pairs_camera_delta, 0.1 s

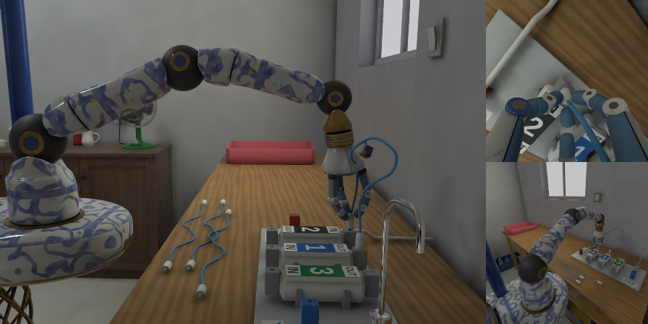R 234 109 955, 17 97 17, 14 14 -98, 15, tips 0 -14 147, 14 8 147, -14 8 147. Base. Camera 384, -1 -98 -17

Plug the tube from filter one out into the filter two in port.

position x=+0 y=+0 z=+0 grip=-5 thumb thumb_x=+0 thumb_y=+2 thumb_z=-1 index index_x=-2 index_y=-1 index_z=-1 middle middle_x=+1 middle_y=-1 middle_z=-1 | base forward=+0 left=+0 turn_left=+0.0
